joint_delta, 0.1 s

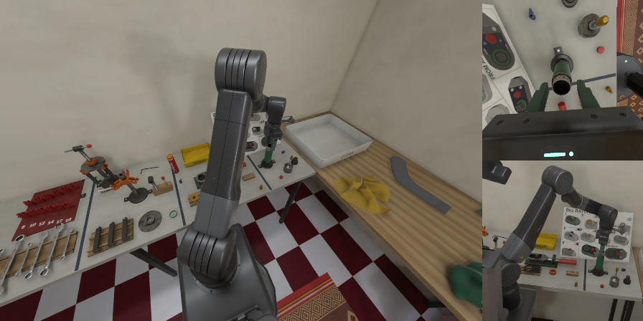R joints 40 46 71 0 62 -124, 471 -416 153, 0 0 -100, -100 9 0, 50. Torso joints 474. Camera -78 -32 719, 64 -25 -72, -36 -93 0

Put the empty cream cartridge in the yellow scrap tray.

R500506506502484554500
